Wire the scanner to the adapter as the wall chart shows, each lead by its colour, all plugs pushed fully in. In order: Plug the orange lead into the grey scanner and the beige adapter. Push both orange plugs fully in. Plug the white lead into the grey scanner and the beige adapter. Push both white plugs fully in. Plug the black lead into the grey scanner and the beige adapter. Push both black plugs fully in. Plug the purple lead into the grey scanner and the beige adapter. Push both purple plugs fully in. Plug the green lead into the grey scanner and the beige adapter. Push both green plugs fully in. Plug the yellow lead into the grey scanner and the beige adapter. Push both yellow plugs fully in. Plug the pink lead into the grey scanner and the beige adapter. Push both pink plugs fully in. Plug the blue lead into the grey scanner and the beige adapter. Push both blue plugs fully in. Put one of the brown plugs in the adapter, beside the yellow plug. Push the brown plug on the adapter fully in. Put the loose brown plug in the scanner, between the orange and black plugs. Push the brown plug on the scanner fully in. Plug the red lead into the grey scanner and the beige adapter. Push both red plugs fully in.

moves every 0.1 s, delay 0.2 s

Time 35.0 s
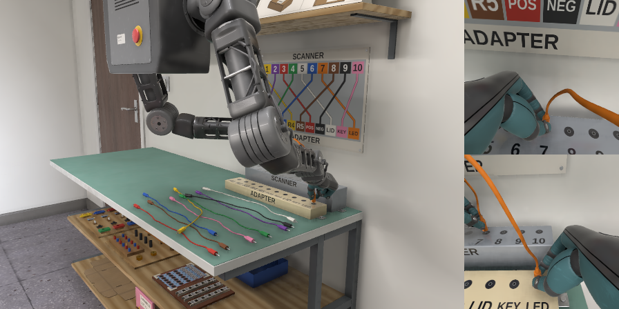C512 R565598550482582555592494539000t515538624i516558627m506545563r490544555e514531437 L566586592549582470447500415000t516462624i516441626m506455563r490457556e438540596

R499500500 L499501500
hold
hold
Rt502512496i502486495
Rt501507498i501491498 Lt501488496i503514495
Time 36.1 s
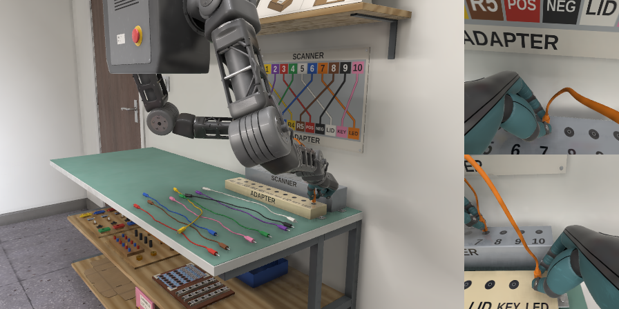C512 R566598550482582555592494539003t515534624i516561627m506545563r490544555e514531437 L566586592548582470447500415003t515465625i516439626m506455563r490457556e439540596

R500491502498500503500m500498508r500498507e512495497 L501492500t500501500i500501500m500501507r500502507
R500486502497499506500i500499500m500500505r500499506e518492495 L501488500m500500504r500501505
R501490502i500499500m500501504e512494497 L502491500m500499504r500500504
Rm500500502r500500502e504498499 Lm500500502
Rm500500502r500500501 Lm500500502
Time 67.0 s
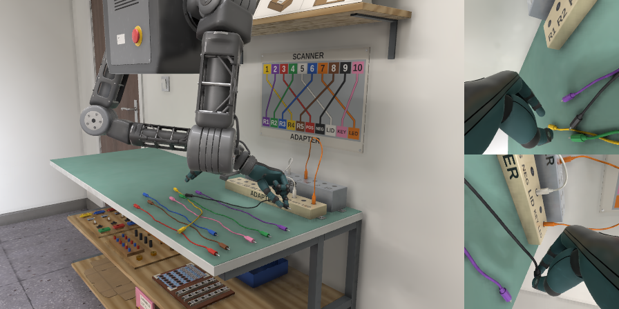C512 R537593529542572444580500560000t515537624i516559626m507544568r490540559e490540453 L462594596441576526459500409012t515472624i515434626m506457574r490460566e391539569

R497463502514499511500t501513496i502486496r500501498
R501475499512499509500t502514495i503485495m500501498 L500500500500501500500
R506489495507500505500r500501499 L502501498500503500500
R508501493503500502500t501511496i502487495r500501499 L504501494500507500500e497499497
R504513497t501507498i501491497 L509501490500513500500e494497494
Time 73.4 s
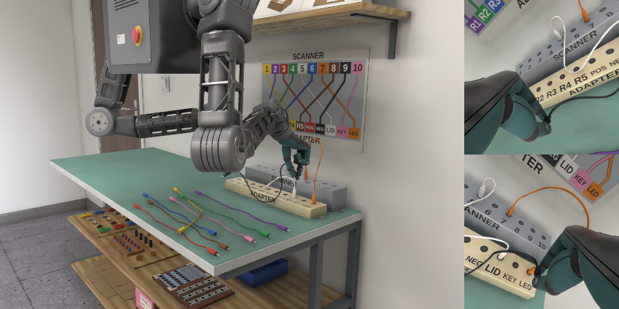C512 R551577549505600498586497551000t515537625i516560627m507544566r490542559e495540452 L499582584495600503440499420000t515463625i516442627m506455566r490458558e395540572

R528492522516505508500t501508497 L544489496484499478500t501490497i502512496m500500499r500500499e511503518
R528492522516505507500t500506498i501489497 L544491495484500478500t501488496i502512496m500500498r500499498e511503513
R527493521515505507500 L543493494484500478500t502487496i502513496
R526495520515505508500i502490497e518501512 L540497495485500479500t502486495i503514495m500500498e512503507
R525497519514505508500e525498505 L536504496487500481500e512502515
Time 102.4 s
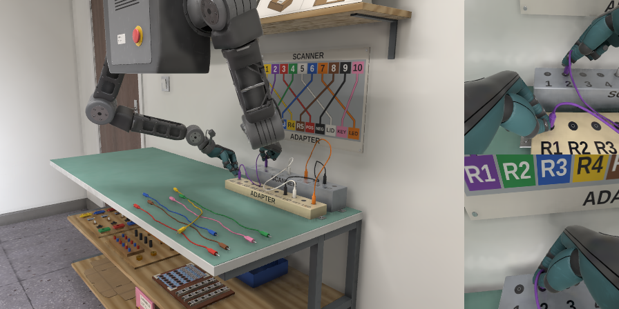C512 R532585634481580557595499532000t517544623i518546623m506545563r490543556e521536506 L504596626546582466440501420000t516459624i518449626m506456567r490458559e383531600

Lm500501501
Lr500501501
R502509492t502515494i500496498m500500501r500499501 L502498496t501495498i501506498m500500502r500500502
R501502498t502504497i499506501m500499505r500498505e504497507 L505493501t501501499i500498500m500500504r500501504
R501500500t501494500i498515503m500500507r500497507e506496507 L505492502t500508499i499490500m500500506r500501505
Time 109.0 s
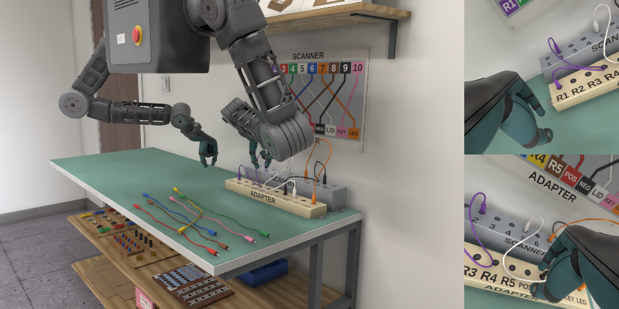C512 R525578575504600507590493543012t515528624i515566625m507543574r490540566e532536476 L478583609505600503433505426012t515472624i515434625m506456574r490459566e368524585

R497514448479496489500 L486509481516503516500
R496515449478496489500 L486510481516503516500
R495516450478496489500 L486510483516503517500
R495516449478496488500e490501483 L486510483516503517500
R496516449478496488500e479504476 L486510482516503517500
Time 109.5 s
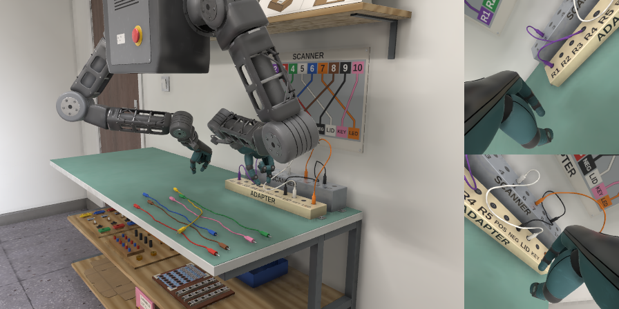C512 R523585544527591468585493553012t515528624i515566625m507543574r490540566e533535465 L467588600473590535427505432012t515472624i515434625m506456574r490459566e372528572

R495516449478496489500e472505472 L485510482516503517500
R496516451480496489500e470503471 L486510483515503516500
R497515455482496490500e470500472 L487509485514503514500
R497511466486497492500e475499479 L490507489511502511500
R498507478490498495500e482499487 L493505493507501508500
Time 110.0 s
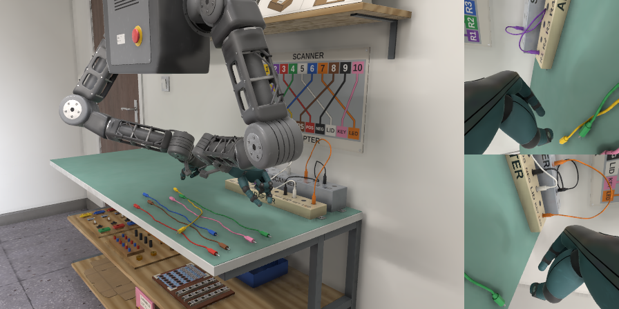C512 R522592518546568442580497560012t515528624i515566625m507543574r490540566e522537453 L460591592454567558423502437012t515472624i515434625m506456574r490459566e377531566

R500503490e491500494 L498503497503501504500
hold
R500500500
hold
R500503500
R499513501500502499500e486503502
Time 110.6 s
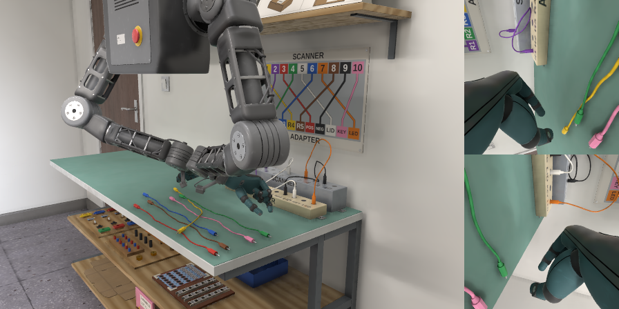C512 R522594509551558436578500562012t515528624i515566625m507543574r490540566e514536446 L457593590450557565421500438012t515472624i515434625m506456574r490459566e379532563

R499524502500503499500e473506503
R497531501500503500500e468506503
R499531500500502500500e471505505
R500524500e482503505
R500516500 L500500500
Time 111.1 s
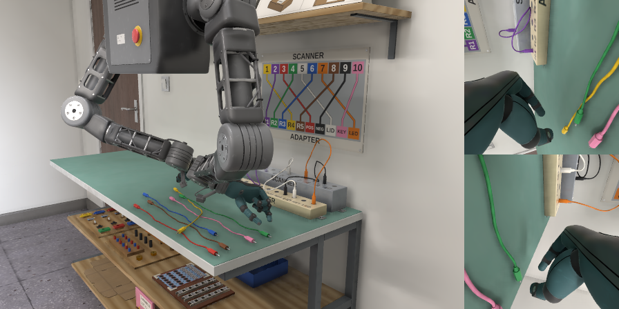C512 R521603510549557434580500559012t515528624i515566625m507543574r490540566e505538448 L457593590449557565421500438012t515472624i515434625m506456574r490459566e379532563

R500508500
hold
hold
R500501500500500501500
hold
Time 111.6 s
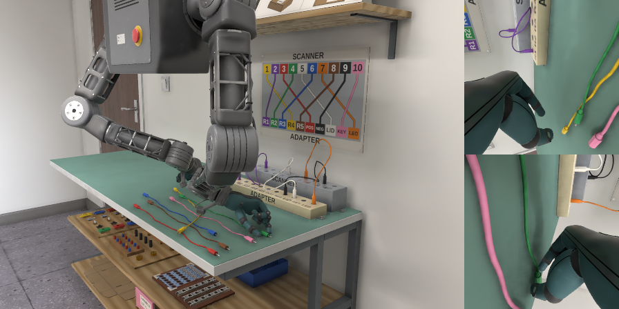C512 R521610510549557434581499559012t514528624i515566625m507543574r490540566e500539450 L457593590450557565421500438012t515472624i515434625m506456574r490459566e379532563

Rt501505500i501495500
hold
R499500499i501495500
Rt501504500i501494500
R499501499t500504500i501493500
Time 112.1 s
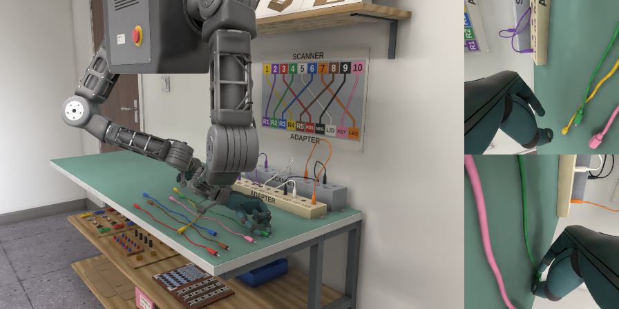C512 R521610510549557434581500559007t515531624i515564626m507543574r490540566e500539450 L457593590450557565421500438012t515472624i515434625m506456574r490459566e379532563

Rt500504500i501492499
Rt500504500i501490499
Rt500504500i501490499
Rt500501500i501492499
Rt501505498i502490496m500500499
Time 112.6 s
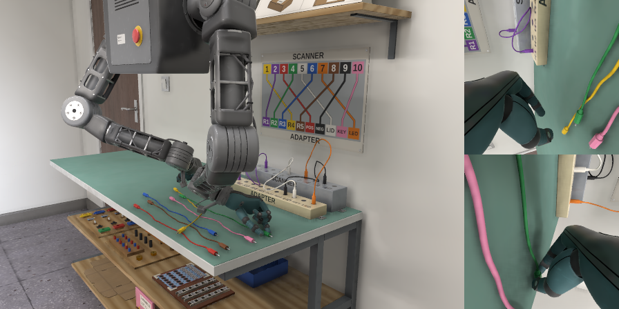C512 R521610510549557434581499559001t515536625i515560627m507543574r490540566e500539450 L457593590450557565421500438012t515472624i515434625m506456574r490459566e379532563

Rt502510496i503486494m500500497r500500497
Rt502513496i503484494
Rm500500497r500500497
Rt501511496m500500497r500500497
Rm500500497
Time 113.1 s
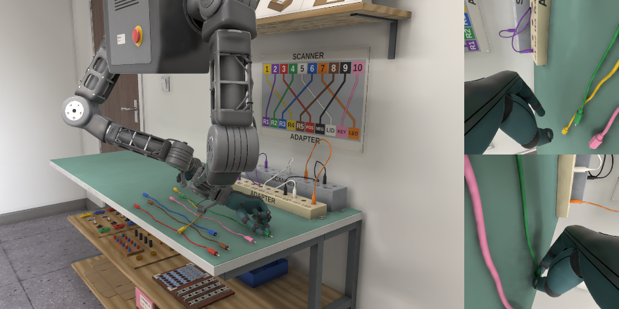C512 R521610510549557434581499559000t515537624i516559627m507543572r490540563e500539450 L457593590450557565421500438012t515472624i515434625m506456574r490459566e379532563

Ri503483494m500500497r500500497
hold
Rt501510497m500500497r500501497
hold
Rm500500497r500501498
R498500498
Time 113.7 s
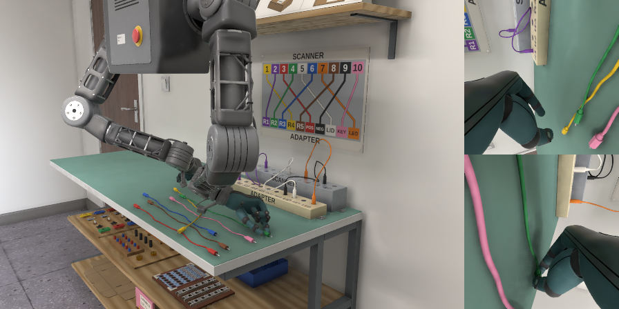C512 R521610510549557434581499559000t515537624i516559627m507544566r490541558e500539450 L457593590450557565421500438012t515472624i515434625m506456574r490459566e379532563

R497496500501500501500
R497490502502500502500m500501498r500502499e493497493
R500477508504500504500t501508498i501489497e491495488
R503466513507499506500t501505499i501492498m500501500r500501500
R508458518511499508500t501506498m500500502r500500502
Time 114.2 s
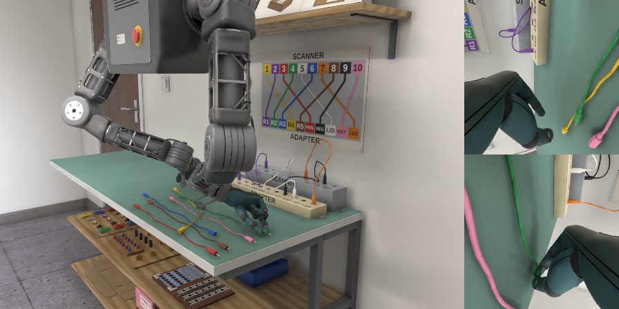C512 R520607511547559435581500559000t515536624i516558626m507544563r490542556e499539448 L457593590450557565421500438012t515472624i515434625m506456574r490459566e379532563

R511453521513499509500t501508497i501492497r500499502
R512452523513499510500t501509497i501490497
R514455525513498510500t502510497i502489496m500500499r500500499
R517463530513498510500t501511497i502488496
R520472532512499509500t501510497i502489496e513504512
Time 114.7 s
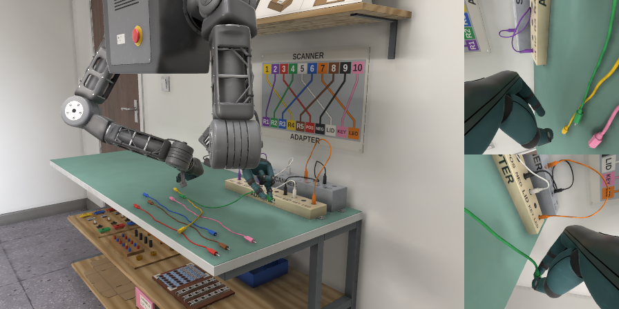C512 R525584522536579450580501560000t515536624i516557626m507544565r490542558e501535441 L457593590450557565421500438012t515472624i515434625m506456574r490459566e379532563

R521481526510499507500t501509497i501491497r500501499e513504511
R522488515507500505500t501507498i501494498r500500501e512501504
R522494500504500503500m500500501
R523498490m500500502r500499502
R522500485i501493498 L503500498500498500500
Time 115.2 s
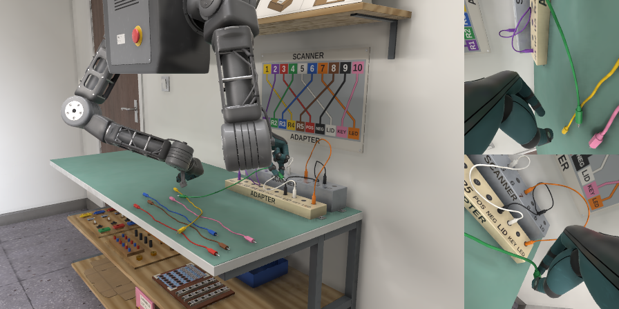C512 R536573535525591466579501561001t515535624i516558626m507545564r490543557e508537445 L457593590450557565421500438012t515472624i515434625m506456574r490459566e379532563

R521501485 L508500496499496499500
R519503486 L517500491498491498500
R515507489 L525500487498487497500
R506515496 L530499485497485497500
R497521502 L529499485497484497500
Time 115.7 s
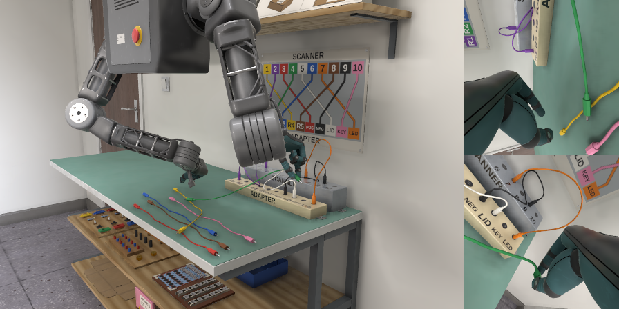C512 R547574527525591467579501562001t515536624i516558626m507545565r490542558e513532437 L462593587445559558428500431012t515472624i515434625m506456574r490459566e384534560

R492520506 L522499489498487498500e534508489
R492515505 L515500493498492498500e522506499
R495508504 L507500498499496499500e510503501
R498503501 L502500499
hold
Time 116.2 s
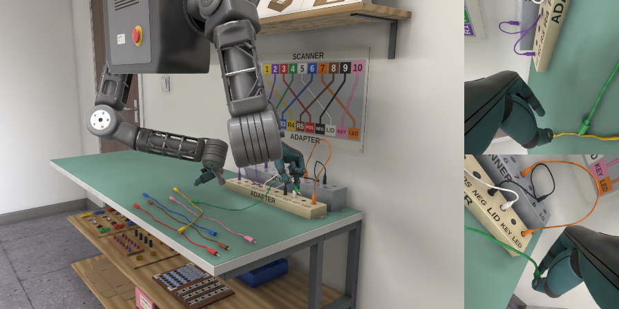C512 R545583529525591467579501562001t515536624i516558626m507545565r490542558e511532438 L473593581436564543444500417012t515472624i515434625m506456574r490459566e402538551

hold
hold
R502494498 L500500499e500501504
R505488495 L501500498e501502507
R510481492 L502500496
R513478489 L502500494
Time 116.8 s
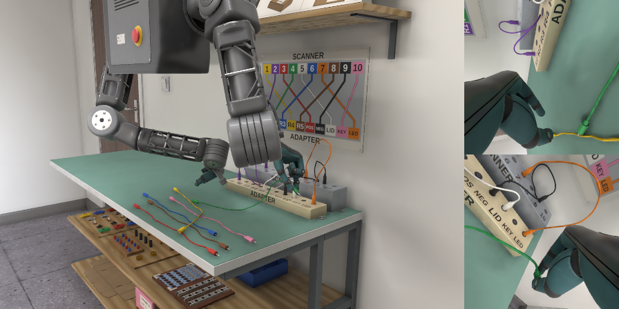C512 R545582528525591467579501562001t515536624i516558626m507545565r490542558e511532438 L473593580436564542445500417012t515472624i515434625m506456574r490459566e404539552

R514482488 L503500493e503501501
R514490489 L503499494e503502505
R511500493 L503499495e504503506
R505508496 L502500494e504502505
R497516501e500501501 L502500494e503501502
